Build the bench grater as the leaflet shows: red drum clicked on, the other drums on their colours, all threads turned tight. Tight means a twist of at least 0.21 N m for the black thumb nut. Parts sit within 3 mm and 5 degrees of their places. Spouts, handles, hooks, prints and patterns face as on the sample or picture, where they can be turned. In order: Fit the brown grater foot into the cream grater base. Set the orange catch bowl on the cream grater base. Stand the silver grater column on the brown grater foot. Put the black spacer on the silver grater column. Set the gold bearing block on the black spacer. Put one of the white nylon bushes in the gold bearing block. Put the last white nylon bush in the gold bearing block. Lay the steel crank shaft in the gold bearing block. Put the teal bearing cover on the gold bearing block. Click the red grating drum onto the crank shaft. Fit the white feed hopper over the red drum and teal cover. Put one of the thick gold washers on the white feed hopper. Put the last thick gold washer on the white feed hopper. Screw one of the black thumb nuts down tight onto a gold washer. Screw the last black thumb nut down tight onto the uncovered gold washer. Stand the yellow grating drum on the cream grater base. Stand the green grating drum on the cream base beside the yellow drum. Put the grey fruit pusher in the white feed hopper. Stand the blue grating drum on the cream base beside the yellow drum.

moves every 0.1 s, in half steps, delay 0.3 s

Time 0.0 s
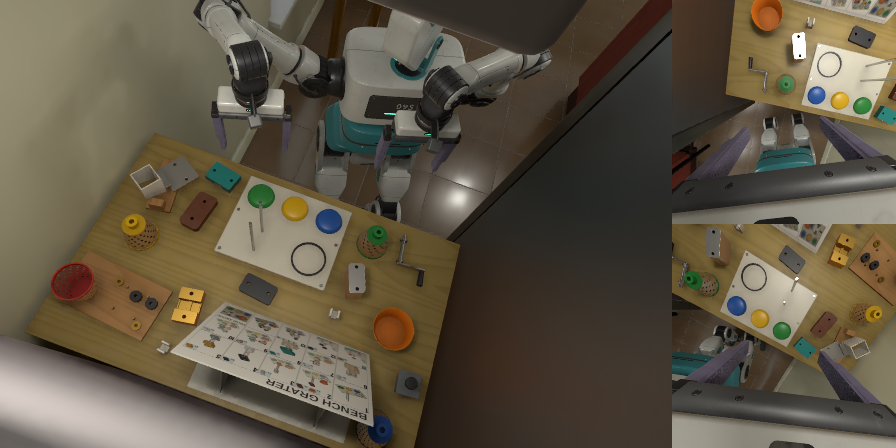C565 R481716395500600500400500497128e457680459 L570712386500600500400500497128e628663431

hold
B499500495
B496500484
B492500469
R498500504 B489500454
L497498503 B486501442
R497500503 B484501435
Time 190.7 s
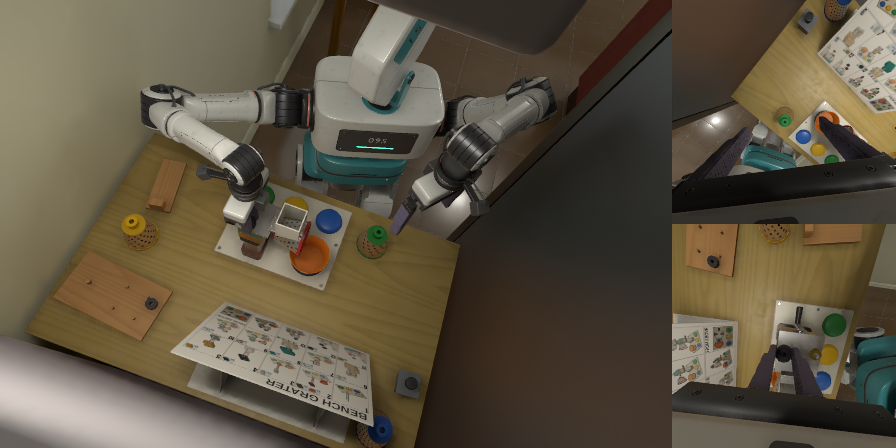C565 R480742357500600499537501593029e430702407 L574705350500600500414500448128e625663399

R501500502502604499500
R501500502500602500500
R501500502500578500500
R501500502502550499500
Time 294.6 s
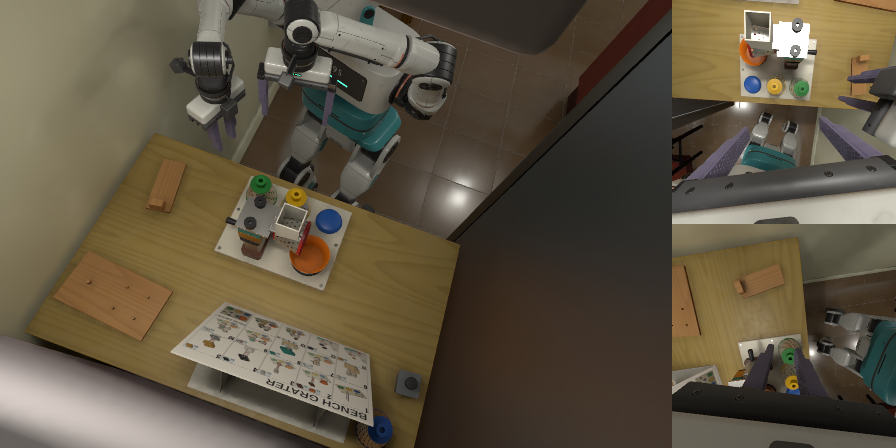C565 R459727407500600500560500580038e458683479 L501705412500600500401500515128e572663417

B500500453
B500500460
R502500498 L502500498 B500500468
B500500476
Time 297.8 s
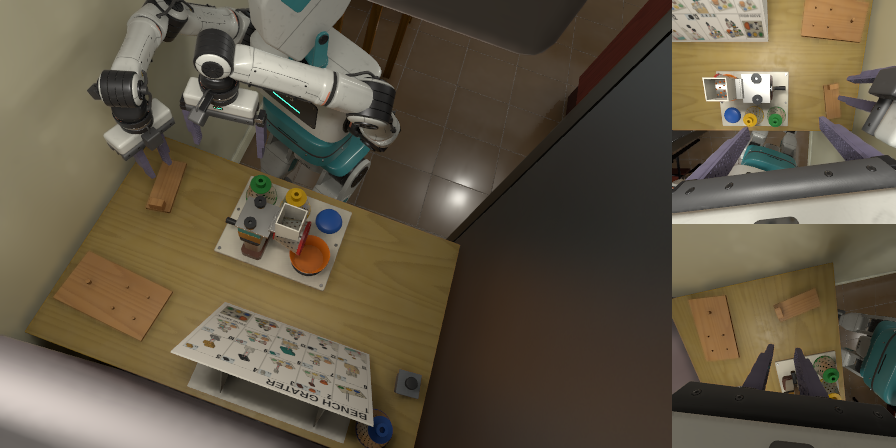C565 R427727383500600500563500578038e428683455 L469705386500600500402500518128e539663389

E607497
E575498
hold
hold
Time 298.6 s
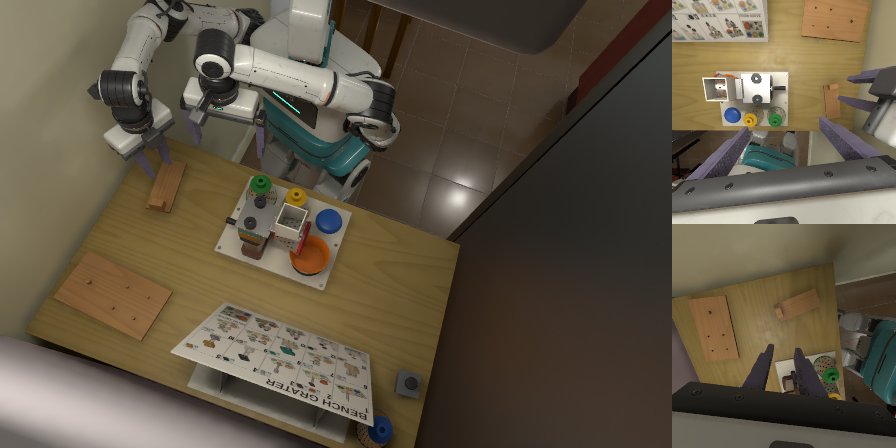C565 R427727383500600500563500578038e428683455 L469705386500600500402500518128e539663389

hold
L507504491500500500460
L518508482498498500460
L536514465498496500460
L550520451498494498500
L561524438496492499460e561506472
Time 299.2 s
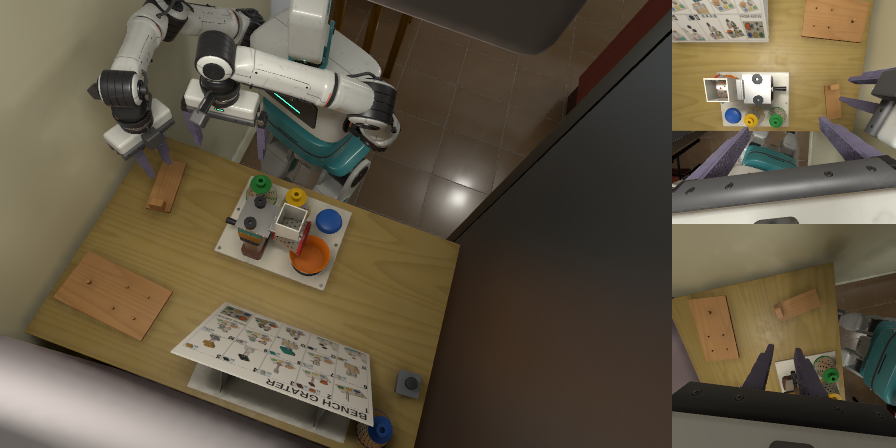C565 R427727383500600500563500578038e428683455 L470706385500600500402500518128e540663389

L567528429496492499460e567508473
L571528428496492499476e569514471
L571528426496492499500
L571530426494492499500e561532460
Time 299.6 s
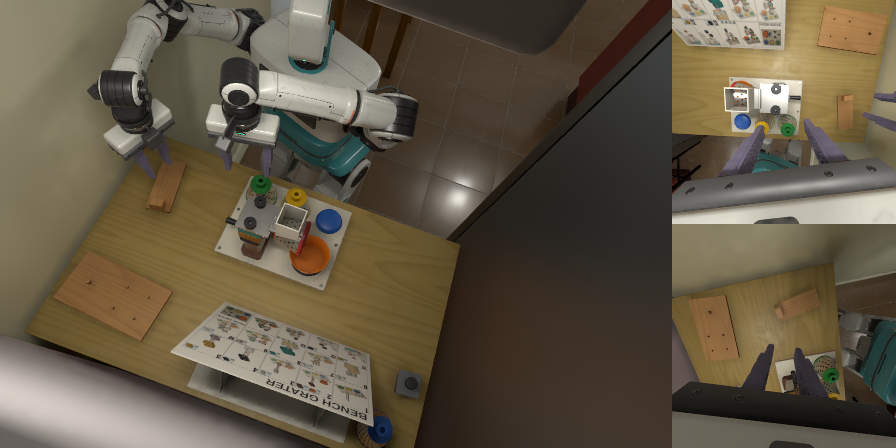C565 R427727383500600500563500578038e428683455 L481710373500600497401501513063e551664383

L571530428494492499500
L571530426496492499500
L571528426496492497500
L571532428496492497500e551544471
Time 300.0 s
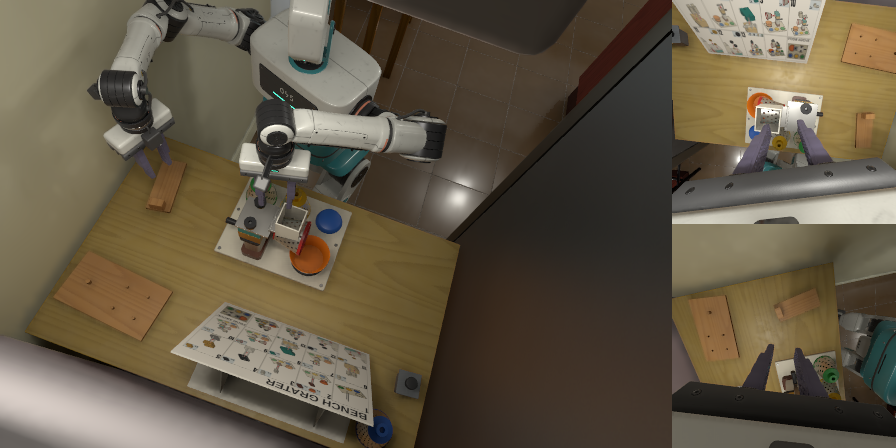C565 R427727383500600500563500578038e428683455 L497717357501600494400501507049e566669375

L570536431494492499500
L567538429494492499500
L568538431494492499500
L568540431496492499500e544552480
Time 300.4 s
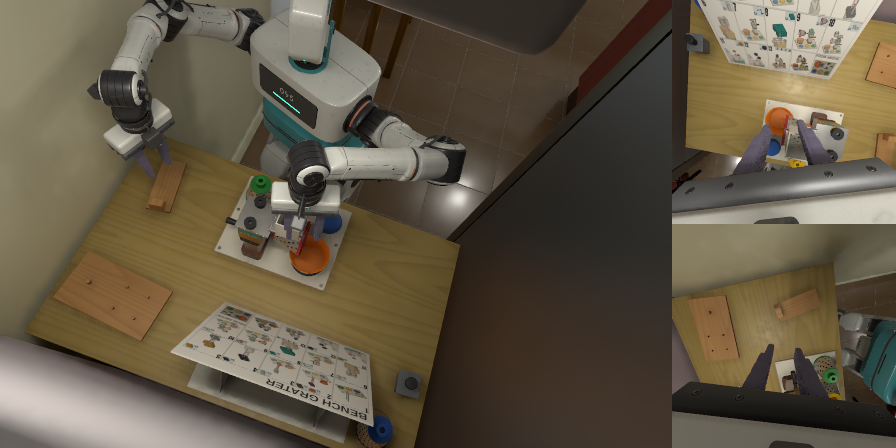C565 R427727383500600500563500578038e428683455 L513724341502600491400503501049e578678369

L568542431496492499500
L568542431494492499500
L566542431494492499500
L568542431494492499500
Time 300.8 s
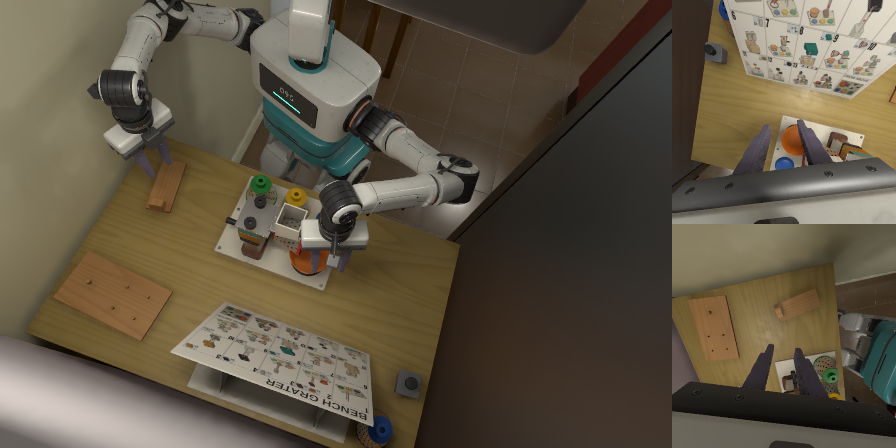C565 R427727383500600500563500578038e428683455 L528733325503599488400503495049e589689364

L568542431494492501500
L568540431494492501500
L568540433494492499500
L566542431494492499500
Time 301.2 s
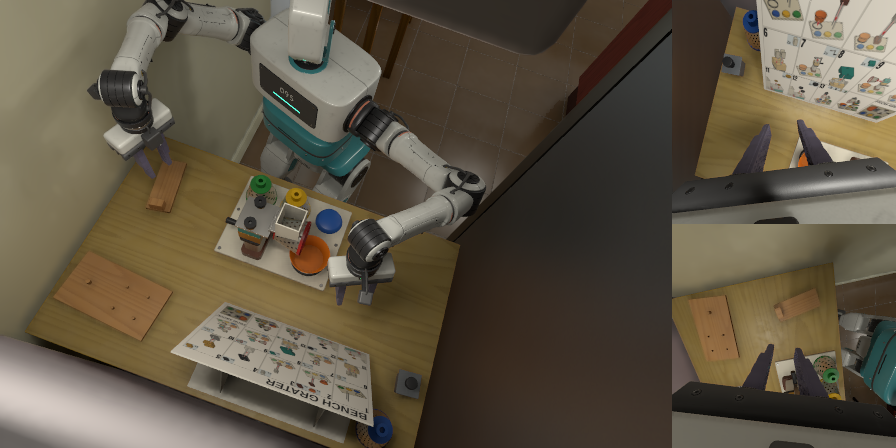C565 R427727383500600500563500578038e428683455 L543742310504599484401502488049e597699363

L566542431494492499500
L568540431494492499500e505532493
L568540431494492501500
L568542431494492501500
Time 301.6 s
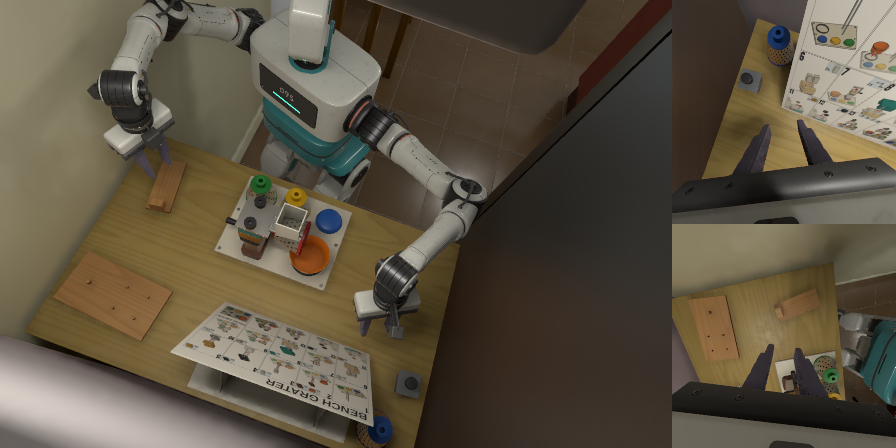C565 R427727383500600500563500578038e428683455 L558751295505598481402502482049e602707362

L566540431494492499500
L559536438494494499500
L548528447494494499500
L533518461
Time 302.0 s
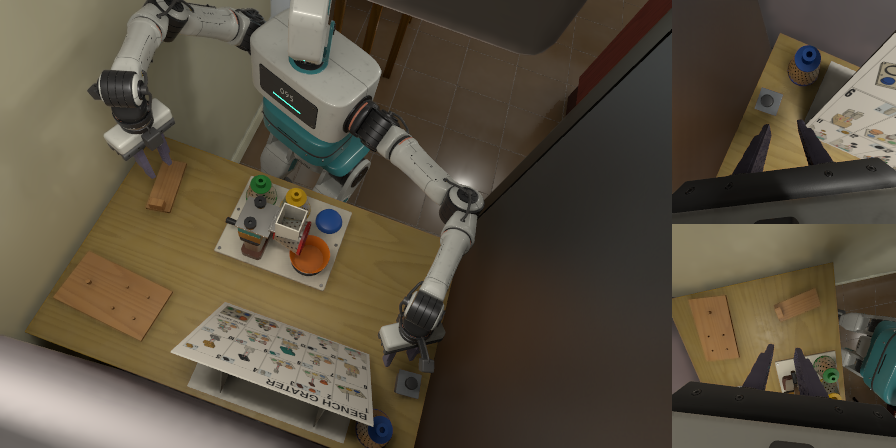C565 R427727383500600500563500578038e428683455 L573761280506597478403501476049e602712360

L519510475496498501500
L506504487
L501502496
hold
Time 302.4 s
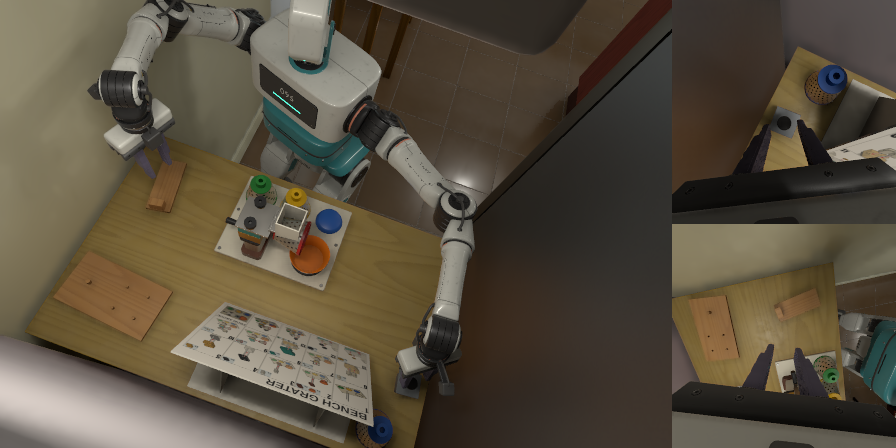C565 R427727383500600500563500578038e428683455 L583767269507597476404500473049e598713358

hold
hold
L500504500
L498510498
L498522496500502500500
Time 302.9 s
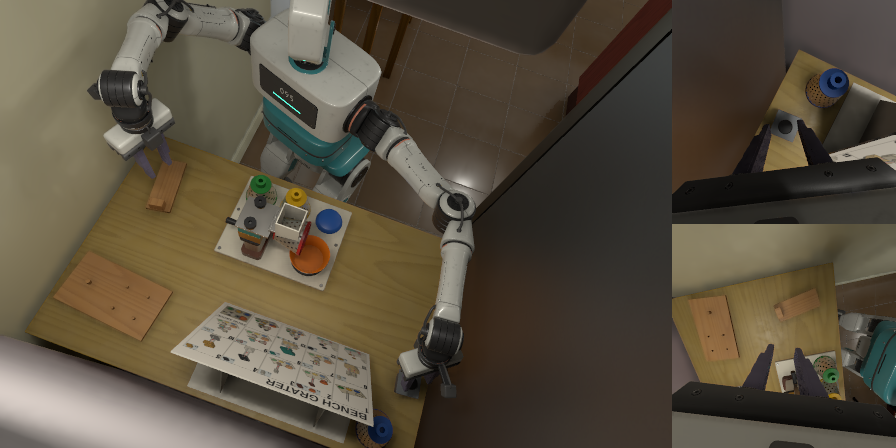C565 R427727383500600500563500578038e428683455 L584767268507597475404500472049e597714357

L498534496
L500540498
L500536498
L500524500
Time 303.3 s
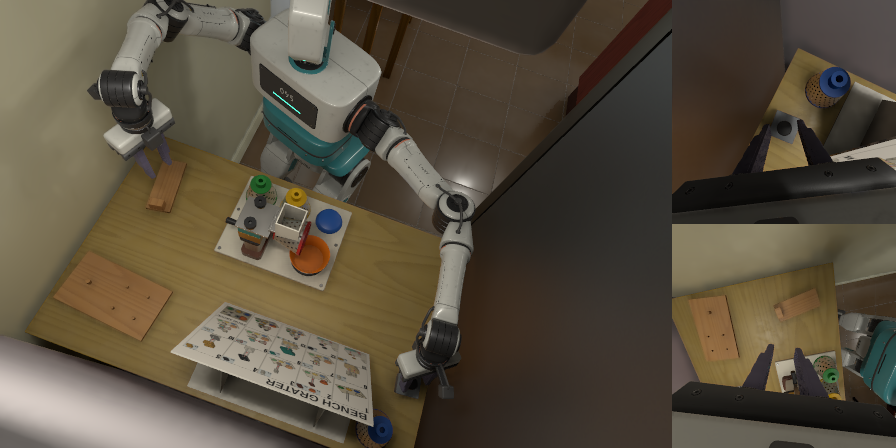C565 R427727383500600500563500578038e428683455 L583771268507597475404500473049e597714357

L500514500
hold
L500502500
L500500500500500500468
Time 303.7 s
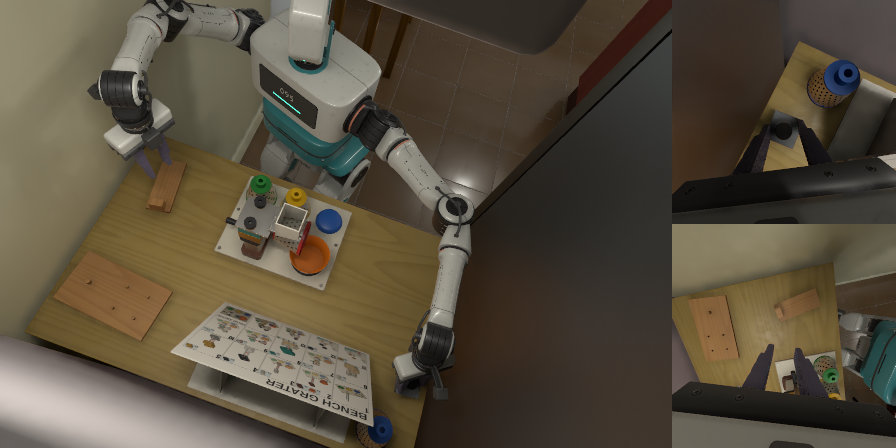C565 R427727383500600500563500578038e428683455 L583777268507597475404500473049e598717357

hold
hold
hold
hold
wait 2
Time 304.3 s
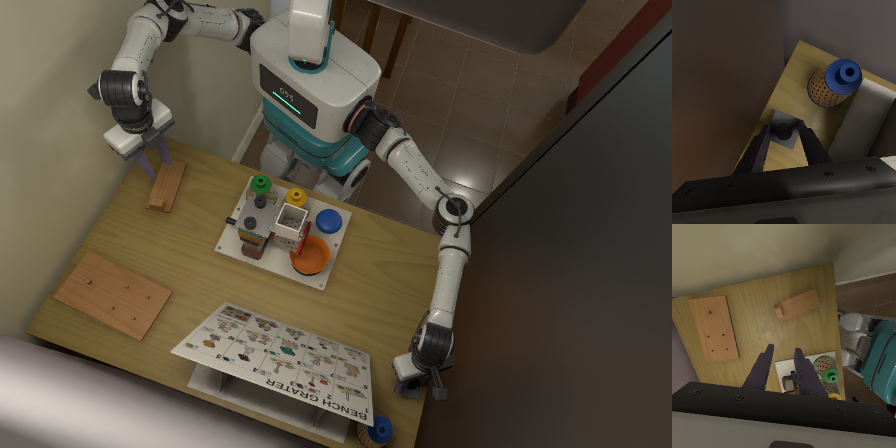C565 R427727383500600500563500578038e428683455 L583778268507597475404500473043e598717357

hold
L496488502
L495476507
L488456516
L481438523
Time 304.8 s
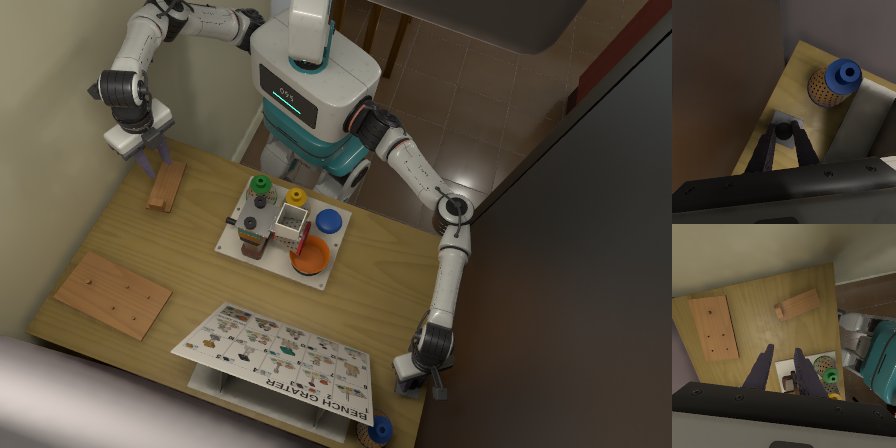C565 R427727383500600500563500578038e428683455 L583778268507597475404500473029e598717357

L472422532500502500500
L465416539
L461416545
L456420548
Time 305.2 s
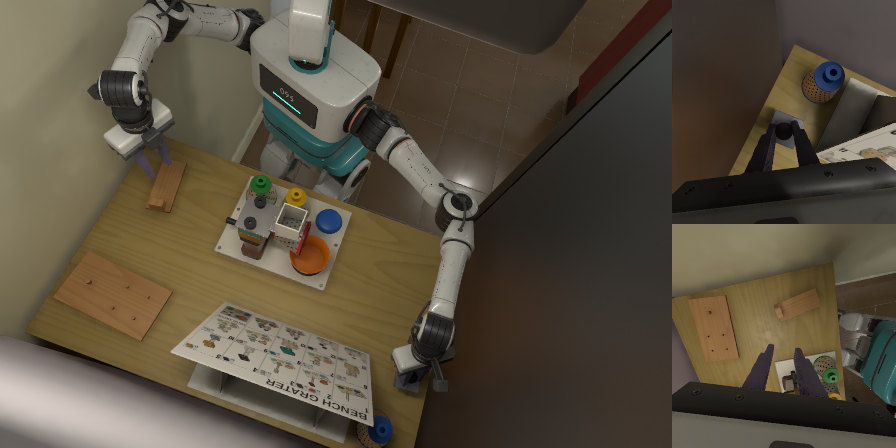C565 R427727383500600500563500578038e428683455 L580767272507596475404500473029e600715358

L451430555502502500500
L445440561
L442448566502502502500
L439454570e499478506
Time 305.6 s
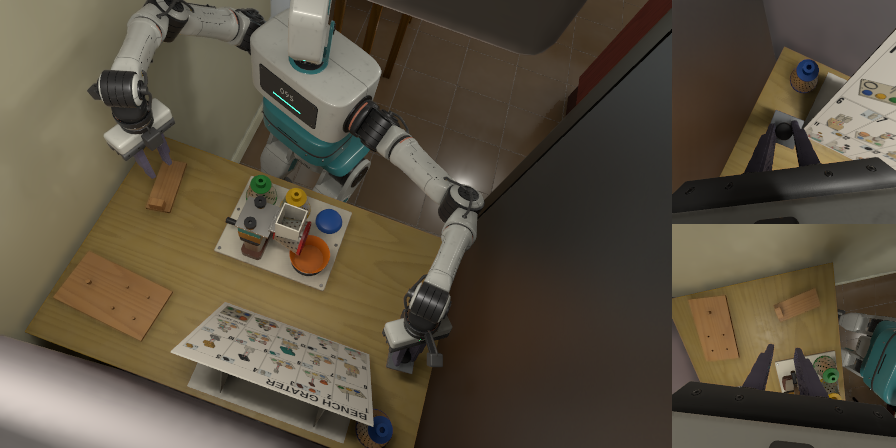C565 R427727383500600500563500578038e428683455 L571748282507596474403500474029e601711360

L437456571500502500500
L435456573
L435458573502502502500
L435458571502504502500
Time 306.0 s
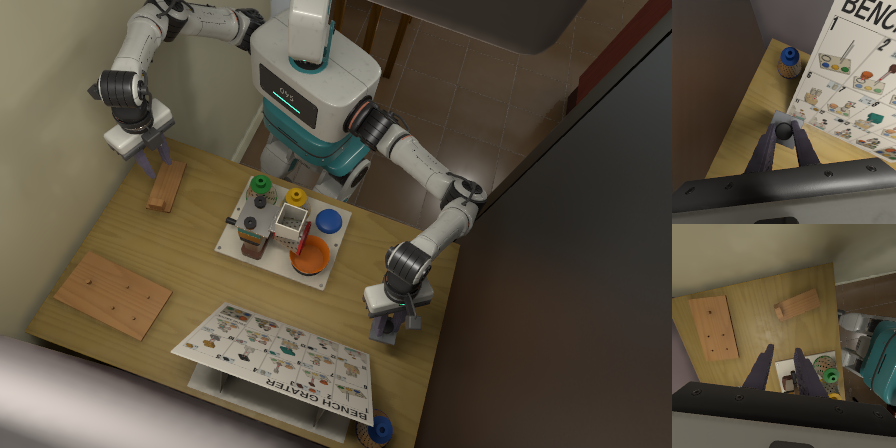C565 R427727383500600500563500578038e428683455 L558737297506596474403500475029e601707362

L435458571e472460504
L435456573502502500500e471454508
L435456573e467450510
L437458573502502502500e465448513
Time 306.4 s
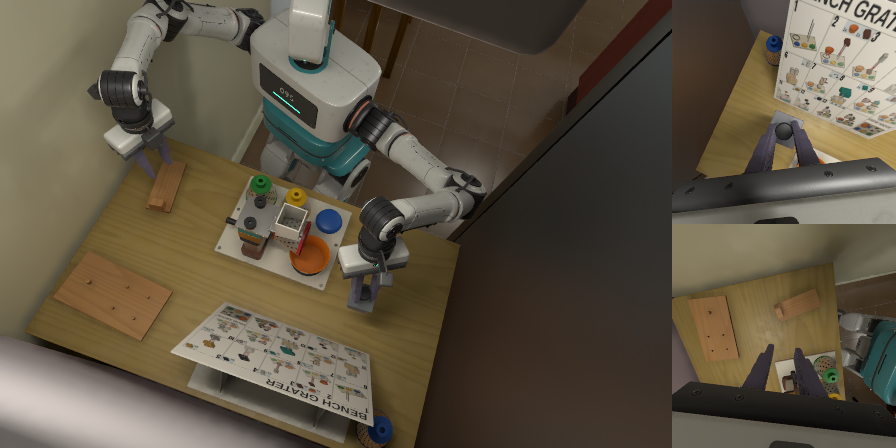C565 R427727383500600500563500578038e428683455 L544727313506596474403500477029e598701362

L437458571e464448517
L437458571500502500500e458448518
L435466573500504500500e456454518
L435474573e456460516
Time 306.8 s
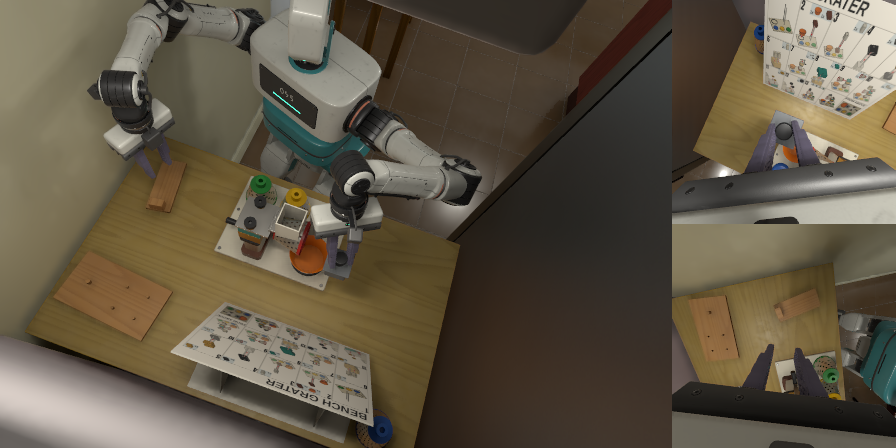C565 R427727383500600500563500578038e428683455 L530718329505596474402500478029e591690364

L435484573e454464516
L438494568502502502500e456468516
L451502555
L465506539
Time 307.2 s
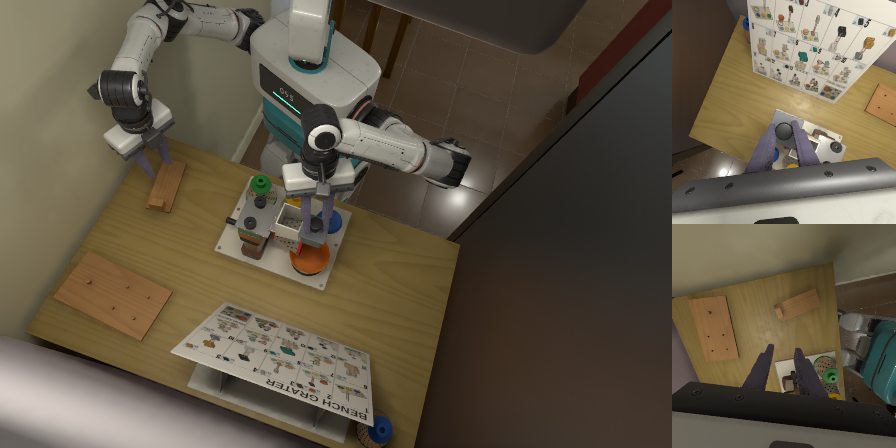C565 R427727383500600500563500578038e428683455 L516711345505596474402500480029e581680368

L481510523
L491512509500502500500
L496508502
L500504500
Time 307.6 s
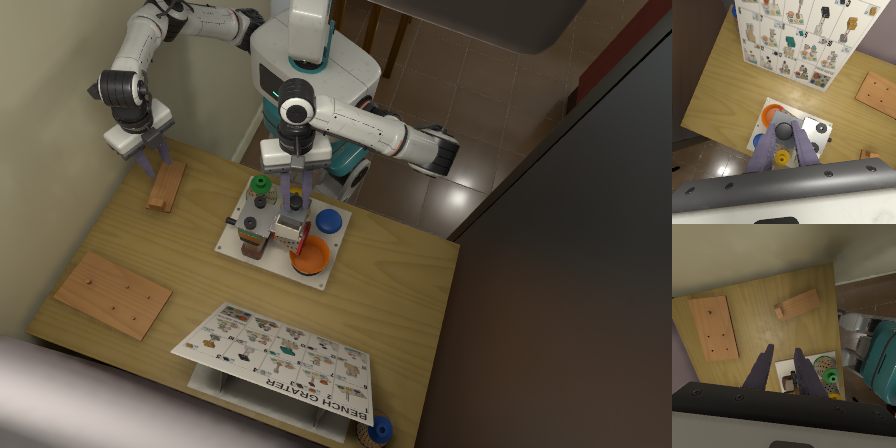C565 R427727383500600500563500578038e428683455 L506712356505597474402500481029e573674371

hold
hold
L500500500
hold
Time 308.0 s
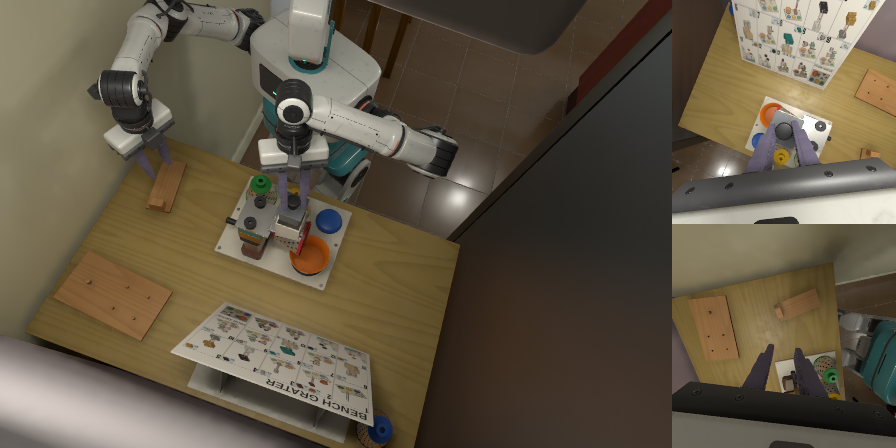C565 R427727383500600500563500578038e428683455 L505713357505597474402500481029e572675370

hold
L500502498
L500506498
L500514498500502500500
L500520498
L500526498500502500500
L500530500
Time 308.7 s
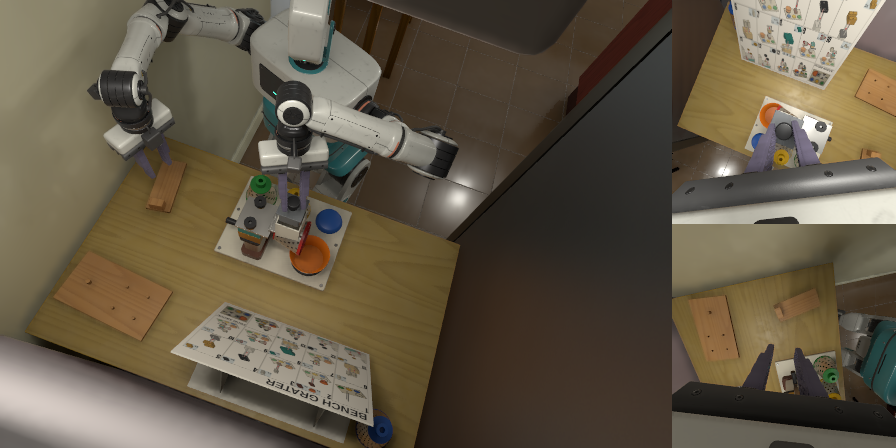C565 R427727383500600500563500578038e428683455 L505714356505597474402500482029e572675370

L500532500
L498530500
L500526500
L500520500e504502499
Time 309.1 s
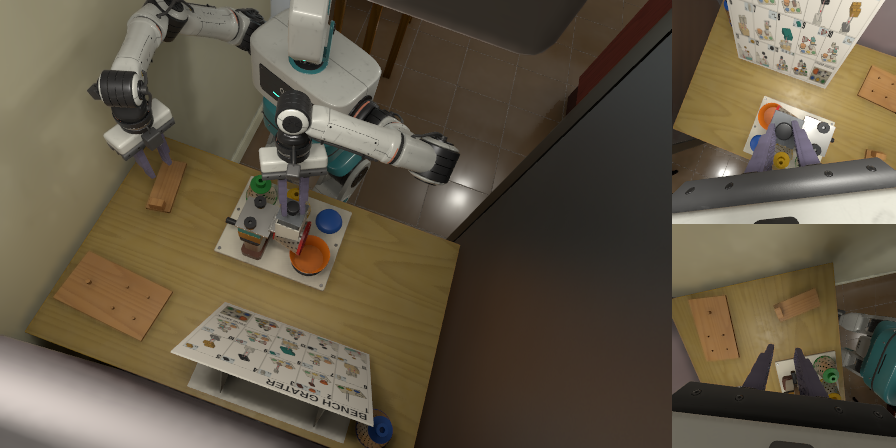C565 R427727383500600500563500578038e428683455 L505721356504596474401500483029e574677368

L500514500
L500506502
L500502500
L500502500
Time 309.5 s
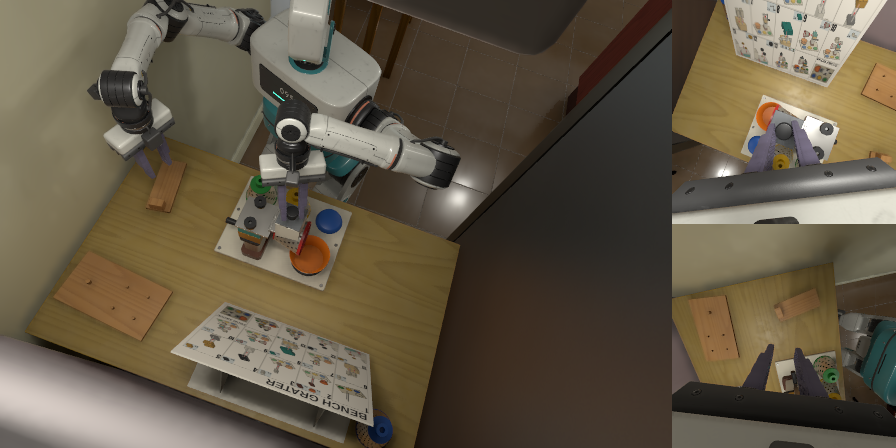C565 R427727383500600500563500578038e428683455 L505726356504597474401500483029e575679367

hold
hold
L500502500500500500510
hold
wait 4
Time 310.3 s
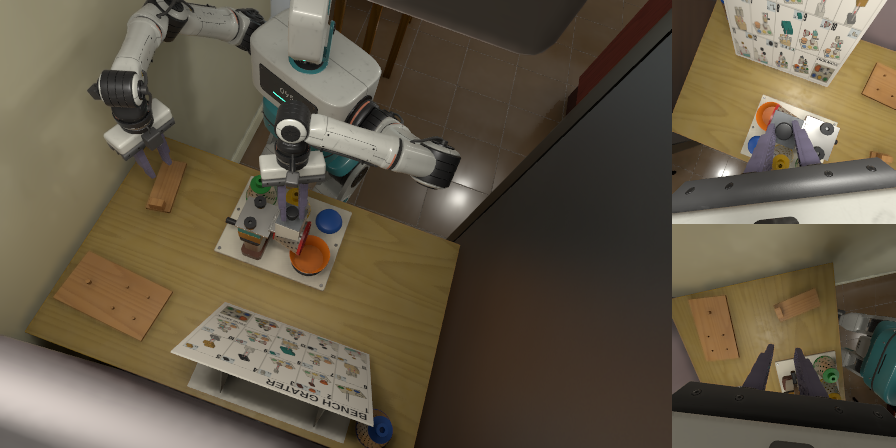C565 R427727383500600500563500578038e428683455 L505726356504597474401500483039e575679367

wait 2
L500494500
L500488500
L500478500
L502468498500498500500
L507462489498492502500
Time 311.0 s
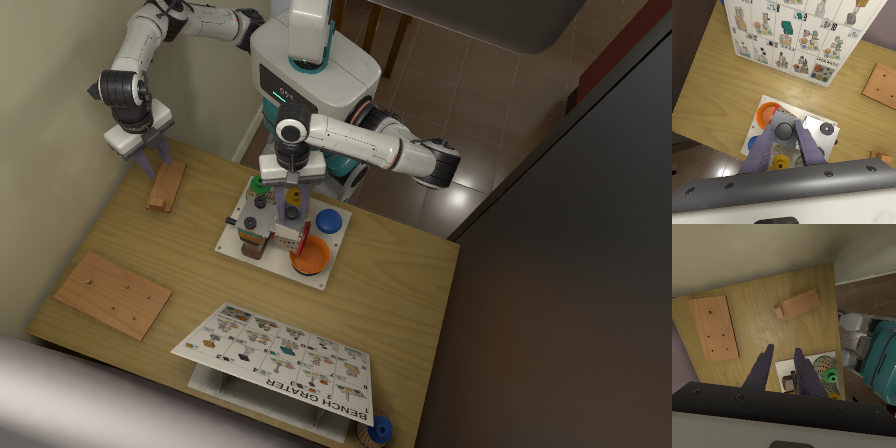C565 R427727383500600500563500578038e428683455 L505726356504597474401500483039e575679367

L515464476497484506509
L531476458496470513500
L542492438492458517500e544514500
L551508425491448521500e554524499
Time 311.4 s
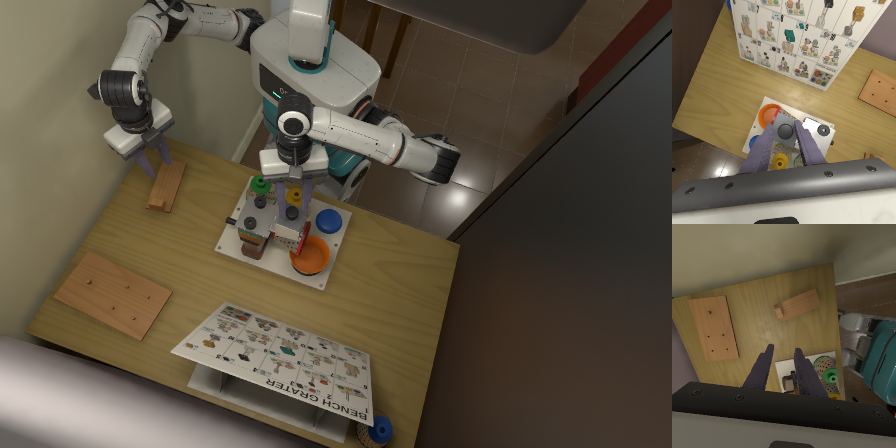C565 R427727383500600500563500578038e428683455 L506719354504596474402498479039e574677368

L554520420491444523500e558536493
L554526418491444525500e557544491
L554526418491444525500e554546493
L556526418493444527500
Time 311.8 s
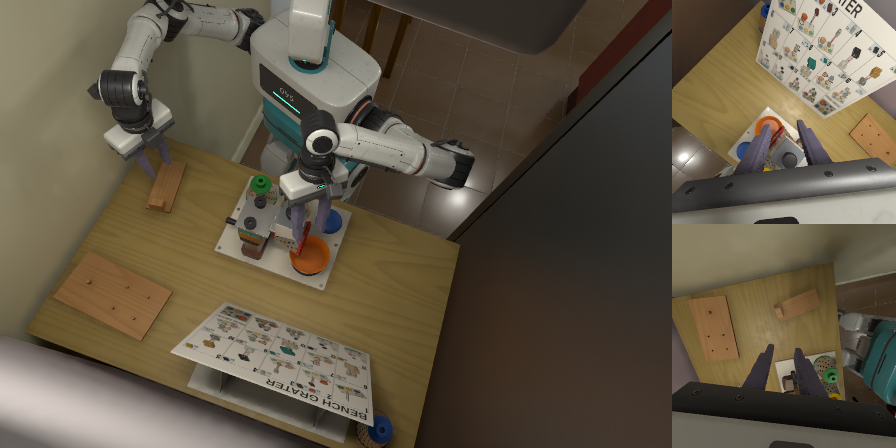C565 R427727383500600500563500578038e428683455 L516718340500595469416483448048e583681368

L554526418493444527500e543558486
L556528418493444527500
L556528418494446529500
L554526420496446531500
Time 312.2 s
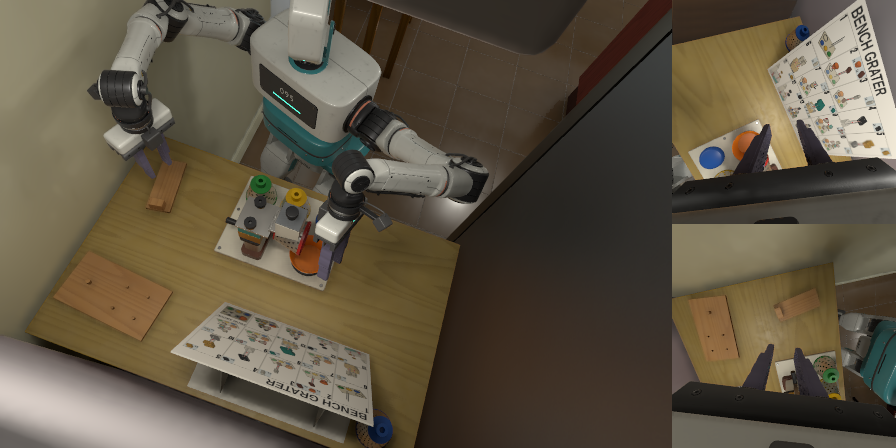C565 R427727383500600500563500578038e428683455 L528724322495593463451466420048e595691366

L554526420496446531500
L554526418496446531500
L556526418496448533500
L556526420498448534500
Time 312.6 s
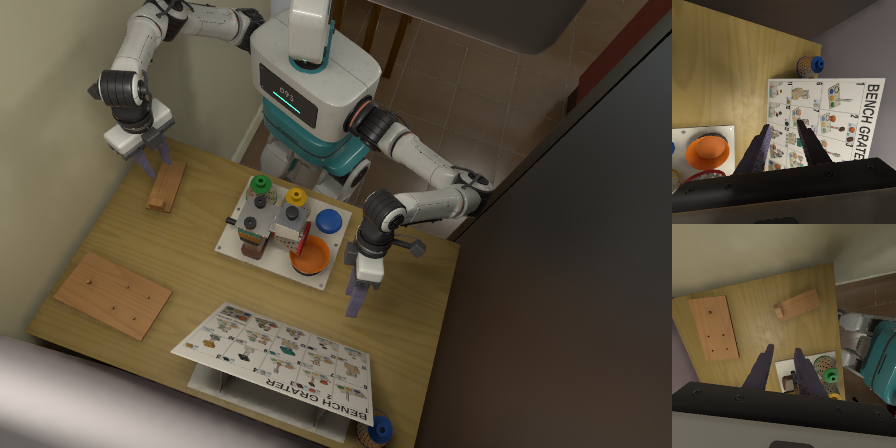C565 R427727383500600500563500578038e428683455 L540730304491590458497457410048e603704365

L554526420498448534500
L554526418498448534500
L554526418498450534500
L553530423498452534500
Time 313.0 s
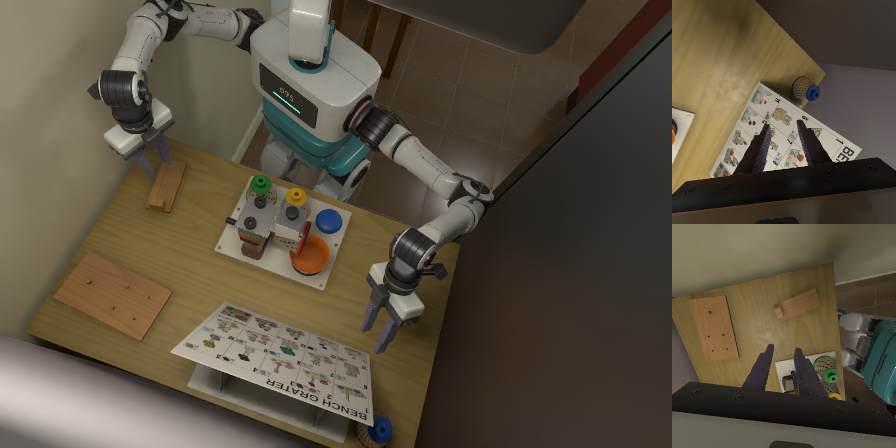C565 R427727383500600500563500578038e428683455 L552736286486587452544462419048e608712365

L549536427500456534500
L542550436500460532500
L535562443499466526500
L524566449499474520500
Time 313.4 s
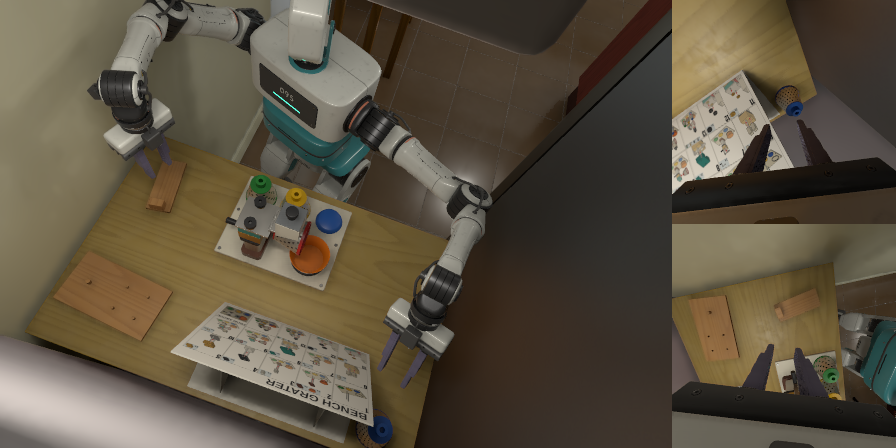C565 R427727383500600500563500578038e428683455 L564742268483583446579479442048e609717365

L508558451500482516500
L486540453499488510500
L470522453499494506500
L462508456
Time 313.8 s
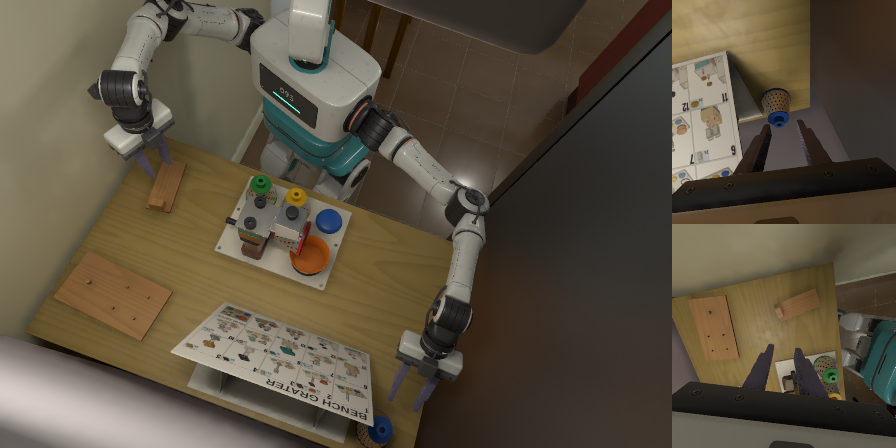C565 R427727383500600500563500578038e428683455 L571756256481580443593496463048e609720364

L463502462
L472500473
L484498484
L493498493
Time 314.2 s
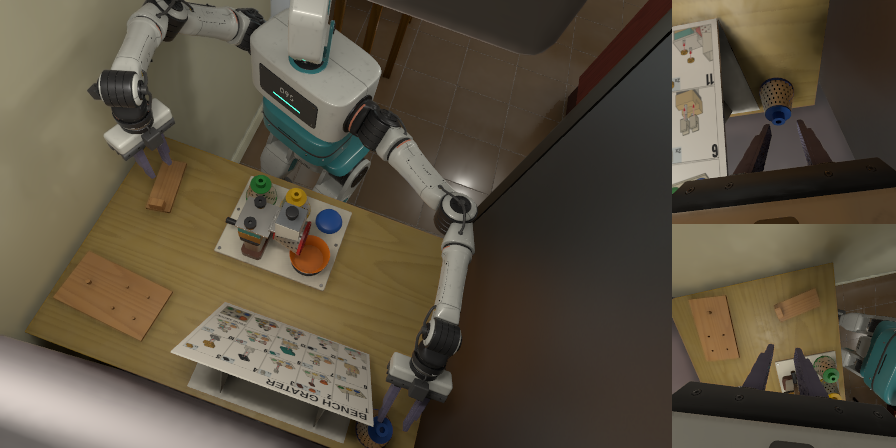C565 R427727383500600500563500578038e428683455 L565760246479579442594500467048e600717358

Le496492499
hold
hold
hold
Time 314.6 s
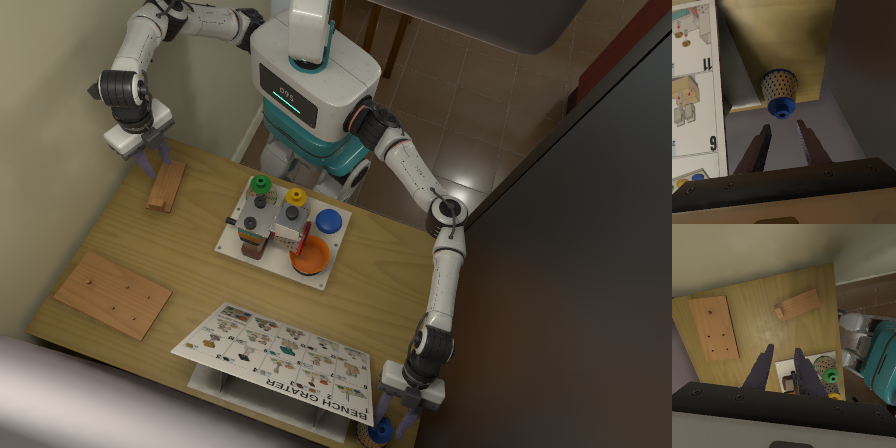C565 R427727383500600500563500578038e428683455 L562760243479579442594500467048e593716355

hold
L500504498
L498510498500498500500
L498522498
L500532500
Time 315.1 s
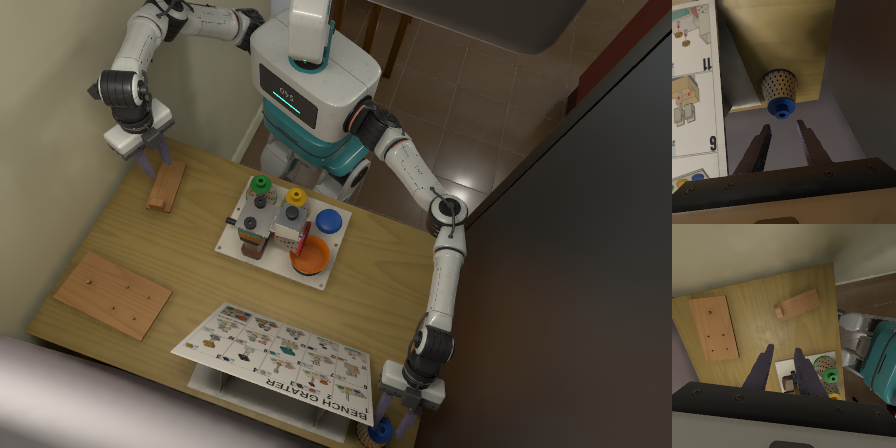C565 R427727383500600500563500578038e428683455 L562760243479579442594500467048e593715355

L500534500
L500532500
L500522500
L500512500
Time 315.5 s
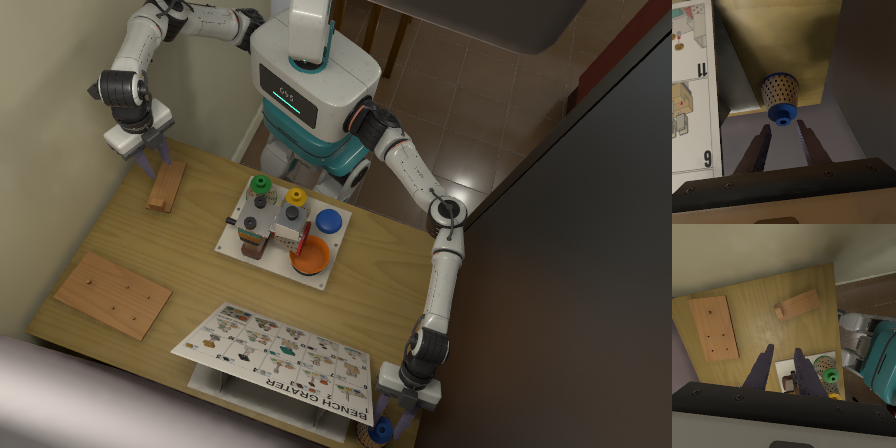C565 R427727383500600500563500578038e428683455 L562766243480579442595500468048e593716355

L500504500
L500502500
L500500500500500500468
L500500500
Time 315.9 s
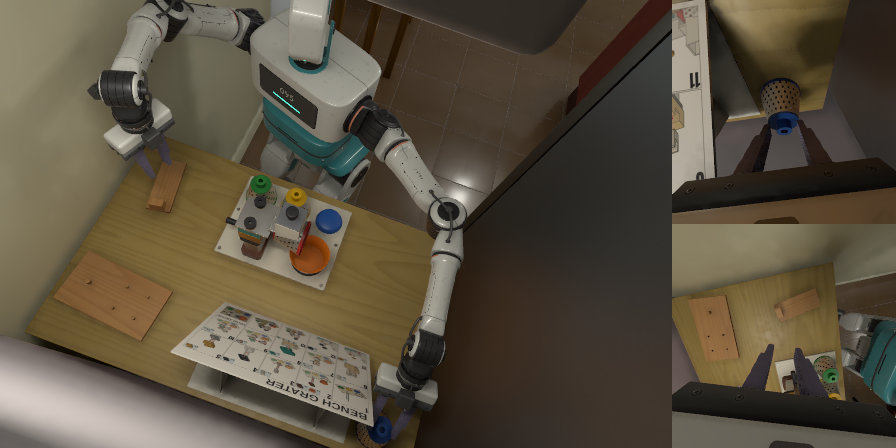C565 R427727383500600500563500578038e428683455 L562770243480579442595500468048e594718355

hold
hold
hold
hold
hold
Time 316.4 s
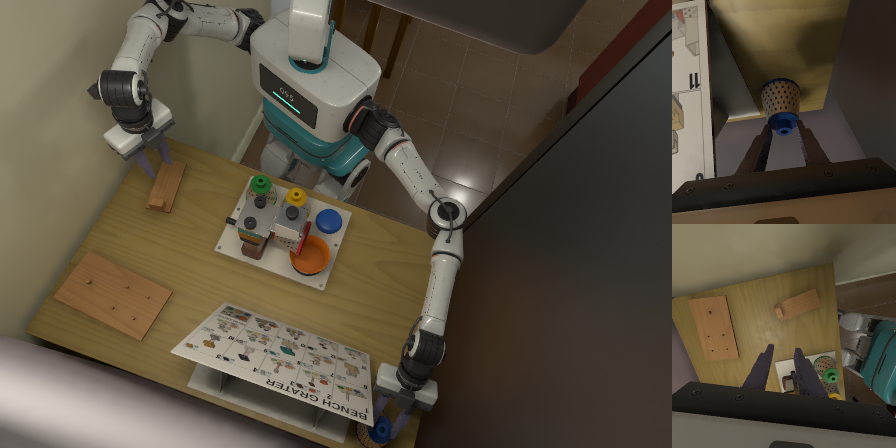C565 R427727383500600500563500578038e428683455 L562770243480579442595500468033e594718355

hold
L500494500
L500486500
L500474500
L502466502
L507464509
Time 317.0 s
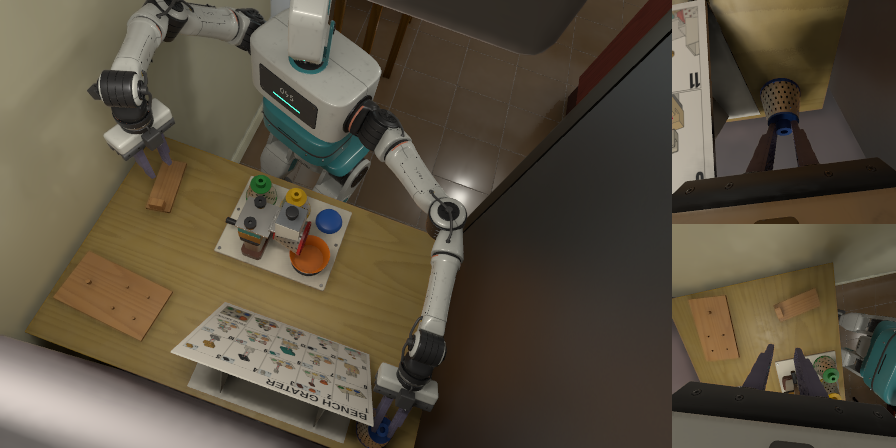C565 R427727383500600500563500578038e428683455 L562769243480579442595500468027e594718355

L516470518
L528480529
L535488538
L538488547501506496500
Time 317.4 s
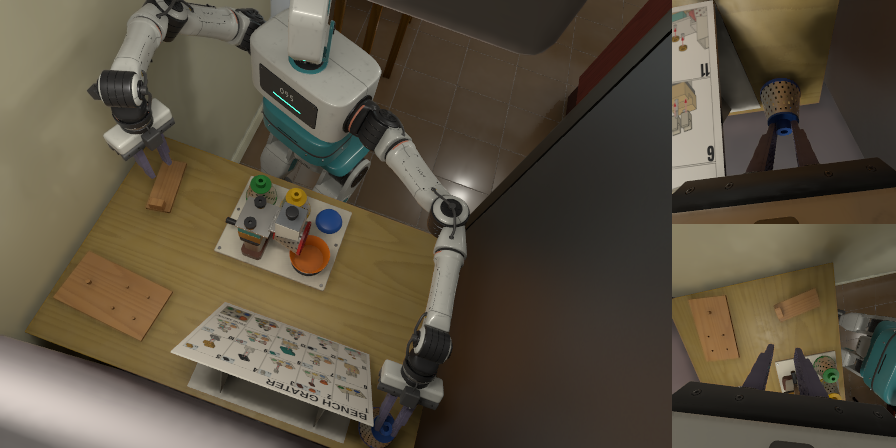C565 R427727383500600500563500578038e428683455 L563762244480579442595500468027e595716355

L537482554505514491500
L530470559510526485500
L524464563513536478500
L519472566515542474500
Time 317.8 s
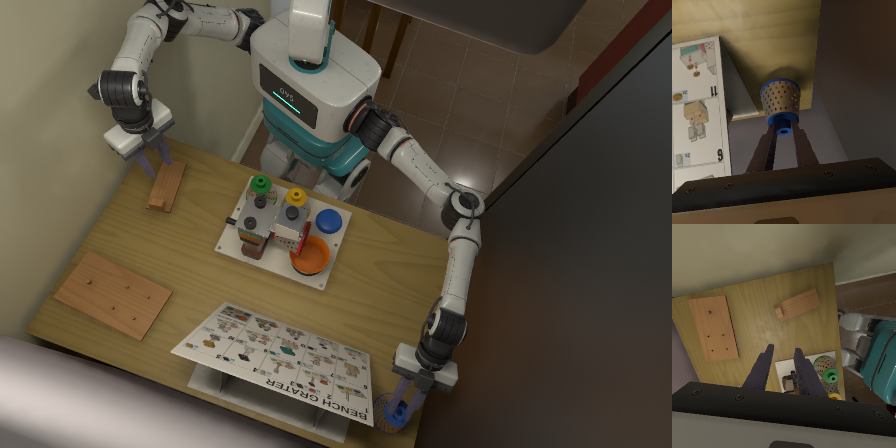C565 R427727383500600500563500578038e428683455 L571759253480579443594498465027e605719361

L511488567515546474500
L499504571515548476500
L490514576516550480500
L477510586518552482500
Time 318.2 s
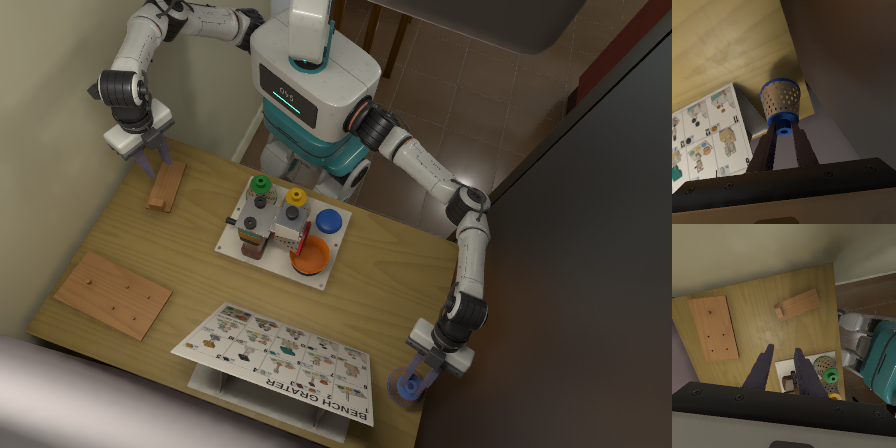C565 R427727383500600500563500578038e428683455 L576753267480587456579488440027e609720365

L464500595518554484500
L457492602518556486500
L455490607519560488500
L456488609519560491500
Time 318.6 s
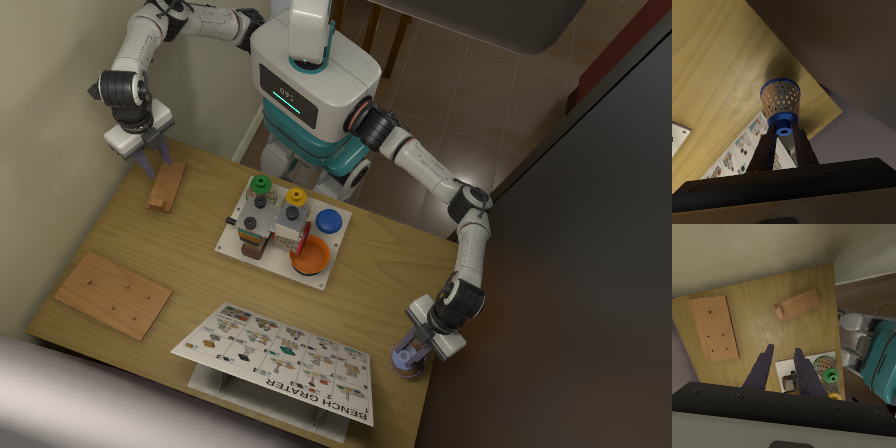C565 R427727383500600500563500578038e428683455 L573754285481594473549486414027e611721366

L454486611522562495500
L454486611522562497500
L454486609520562499500e498486502
L457486602521558503500e498478502
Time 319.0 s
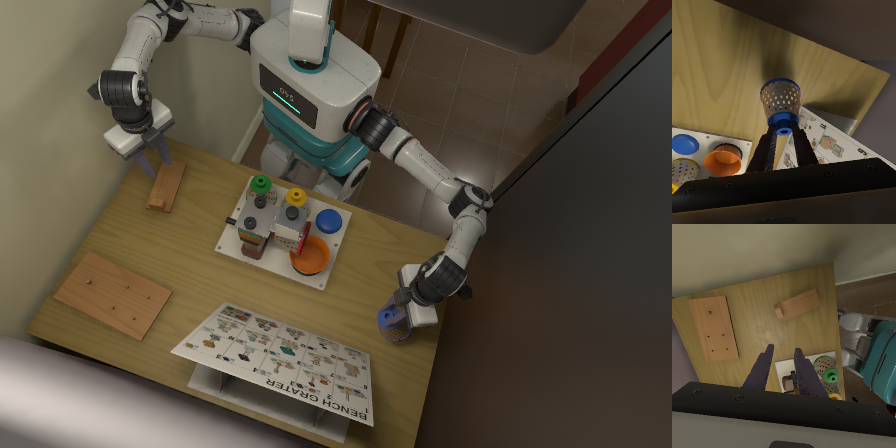C565 R427727383500600500563500578038e428683455 L563752308482598494506495400027e613722367

L460486596519552508500e501474506
L460488598519554510500e501476506
L457486604520558512500e496482501
L456490609522558515500e493494495
